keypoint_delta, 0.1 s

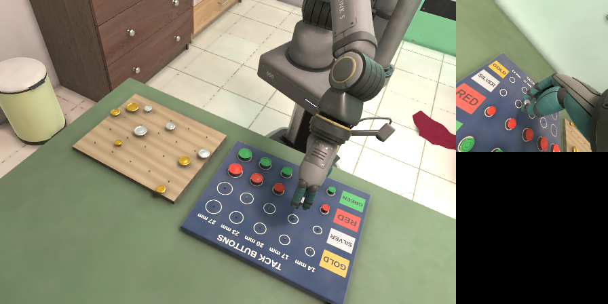R 167 490 327, -2 100 -2, -54 -3 -84, 7, tips 13 29 105, 21 48 106, 5 49 106. Base. Camera 553, 6 75 65, 100 -7 0

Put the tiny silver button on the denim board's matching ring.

R525510475495499493508499502t501507498i499495498m500498499 B500500500
